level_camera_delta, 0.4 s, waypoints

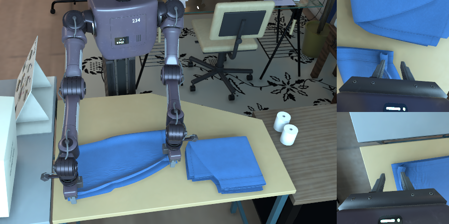R -314 1324 878, -1 100 9, -16 -9 98, 43. L 75 1324 1073, -2 99 13, 16 13 -98, 44. Base. Camera 1363, 3 69 72, 100 -5 0

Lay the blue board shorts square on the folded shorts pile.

R504495482488500498500 L502495481490500498500 B500500500
